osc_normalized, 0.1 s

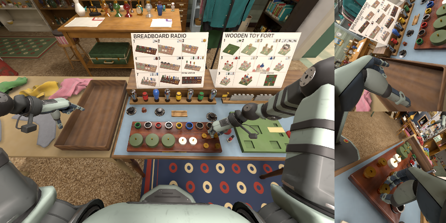R 415 -237 812, 0 0 -100, -7 100 0, 16, tips 11 24 104, 20 54 105, 5 51 105, -9 34 50. L 402 386 975, 0 0 -100, -86 50 0, 61, tips 12 11 103, 13 -89 104, 5 -36 62, -9 -34 55. Base. Camera 126 1 1397, 59 1 -80, 2 -100 0

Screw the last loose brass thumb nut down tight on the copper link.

[0.002, 0.003, 0.001, 0.002, 0.004, -0.315, 0.96, 0.000, 0.000, 0.000, 0.000, 0.000, 0.000, 0.000, 0.000, 0.000, 0.000, 0.002, -0.008, 0.000, 0.000, 0.000, 0.000, 0.000, 0.000, -0.52, 0.000, 0.000, 0.000, 0.000, 0.000, 0.000, 0.000, 0.000, 0.000, 0.000, 0.000, 0.000, 0.000, 0.000, 0.000]
